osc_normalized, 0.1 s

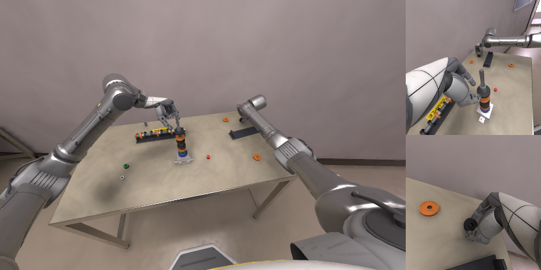R 827 -421 778, 4 9 -100, 93 -37 0, 20, tips 14 26 134, 17 76 135, 7 47 75, -11 44 67. L 602 19 1004, -29 -30 -91, -72 69 0, 13, tips 15 -30 135, 17 -71 135, 6 -47 80, -11 -44 71. Base. Camera 136 -16 1403, 68 -13 -72, -19 -98 0

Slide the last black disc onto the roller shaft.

[-0.023, 0.032, 0.085, 0.001, 0.003, 0.027, 0.91, 0.000, 0.000, 0.000, 0.000, 0.000, 0.000, 0.000, 0.000, -0.012, 0.000, 0.000, -0.010, 0.026, 0.084, -0.016, 0.015, -0.001, 0.043, 0.69, 0.000, 0.000, 0.000, 0.000, 0.000, 0.000, 0.000, 0.000, 0.000, 0.000, 0.000, 0.000, 0.000, 0.000, 0.000]
